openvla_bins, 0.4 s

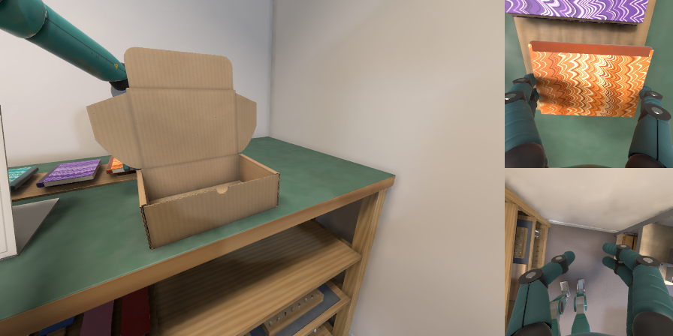R 384 68 88, 38 79 48, 64 15 -76, 40, tips 0 -30 146, 12 28 146, -12 28 147. L -374 -26 605, -8 95 30, -50 -30 81, 126, tips 0 81 142, 12 -80 143, -12 -80 143. Base. Head 46 20. Camera 1068, 0 -94 -35

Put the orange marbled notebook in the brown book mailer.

128 128 128 128 128 128 82 128 128 128 128 128 128 128 128 128 134 76 105 128 134 130 255 128 128 128 128 128 128 128 128 128 128 128 128 128 128
